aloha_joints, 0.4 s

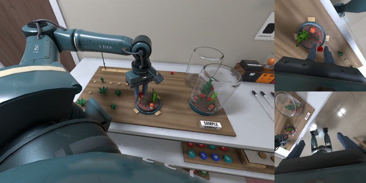R joints 154 13 -126 72 -28 101 -136, 408 -85 1273, 0 0 -100, 0 -100 0, 110. L joints 106 78 -108 127 -89 86 -57, 347 316 925, 0 0 -100, -96 27 0, 25. Torso joints 363. Base. Head 47 44. Camera 86 60 1295, 49 52 -70, 73 -69 0
[1.845, 1.354, -1.889, 2.212, -1.553, 1.495, -0.998, 0.23, 2.695, 0.223, -2.194, 1.260, -0.495, 1.755, -2.368, 1.00, 0.363, 0.000, 0.000, 0.000, 0.816, 0.770]

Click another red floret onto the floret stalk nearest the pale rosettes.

[1.885, 1.351, -1.916, 2.210, -1.538, 1.500, -1.000, 0.23, 2.695, 0.225, -2.194, 1.266, -0.496, 1.751, -2.367, 1.00, 0.365, 0.000, 0.000, 0.000, 0.816, 0.770]
